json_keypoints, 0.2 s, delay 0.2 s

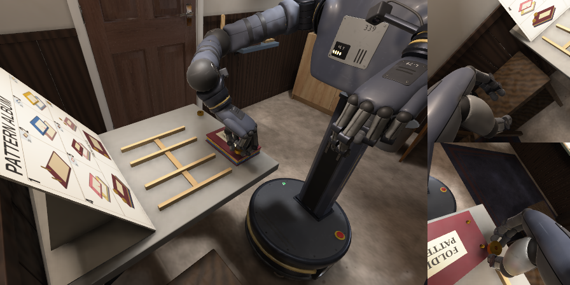R 481 -3 59, 0 1 -100, -62 78 1, 18, tips 15 30 124, 24 63 126, 6 62 125, -10 43 56, -22 42 51. L 450 236 235, 0 0 -100, -100 0 0, 34, tips 15 -23 125, 24 -71 126, 6 -71 126, -10 -40 66, -21 -39 60. Base. Camera 800 366 451, -42 -67 -61, -86 51 4
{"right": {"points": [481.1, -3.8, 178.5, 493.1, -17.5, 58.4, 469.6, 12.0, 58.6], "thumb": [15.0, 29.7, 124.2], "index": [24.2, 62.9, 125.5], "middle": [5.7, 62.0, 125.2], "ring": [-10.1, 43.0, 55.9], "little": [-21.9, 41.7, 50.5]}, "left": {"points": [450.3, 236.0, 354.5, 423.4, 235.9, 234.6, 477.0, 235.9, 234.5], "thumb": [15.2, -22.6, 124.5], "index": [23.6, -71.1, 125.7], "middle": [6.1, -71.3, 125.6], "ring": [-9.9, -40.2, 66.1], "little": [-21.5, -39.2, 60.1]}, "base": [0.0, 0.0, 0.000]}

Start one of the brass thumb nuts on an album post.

{"right": {"points": [468.2, -11.4, 171.5, 475.5, -19.3, 51.4, 461.4, -1.4, 51.6], "thumb": [15.0, 42.7, 120.2], "index": [22.2, 54.9, 122.5], "middle": [5.9, 55.6, 122.8], "ring": [-10.2, 43.2, 55.8], "little": [-21.5, 41.8, 50.5]}, "left": {"points": [450.2, 236.1, 354.5, 423.3, 236.0, 234.5, 477.0, 236.0, 234.5], "thumb": [15.3, -22.2, 125.0], "index": [23.8, -70.8, 125.9], "middle": [6.0, -71.5, 125.6], "ring": [-9.9, -40.4, 66.5], "little": [-21.2, -39.2, 60.2]}, "base": [-0.1, 0.0, 0.000]}
